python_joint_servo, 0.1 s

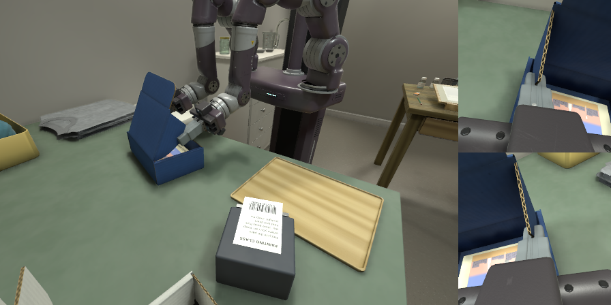R joints -22 47 12 126 26 -73 5, 528 -98 109, 93 -7 -37, -9 -99 -5, 2. L joints -22 26 48 103 26 -64 1, 531 95 109, 93 6 -37, 8 -100 5, 2. Torso joints 662. Base. Camera 760 574 379, -55 -66 -52, -78 63 2
right.servo_j([-0.386, 0.821, 0.210, 2.198, 0.446, -1.271, 0.093])
right.gripper.move(0.002)
left.servo_j([-0.385, 0.445, 0.833, 1.793, 0.461, -1.124, 0.017])
left.gripper.move(0.002)
torso.move(0.662)
base.move(0.000, 0.000, 0.000)

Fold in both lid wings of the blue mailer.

right.servo_j([-0.381, 0.908, 0.273, 2.159, 0.404, -1.492, 0.128])
right.gripper.move(0.000)
left.servo_j([-0.370, 0.520, 0.911, 1.737, 0.402, -1.329, 0.049])
left.gripper.move(0.000)
base.move(0.000, 0.000, -0.001)
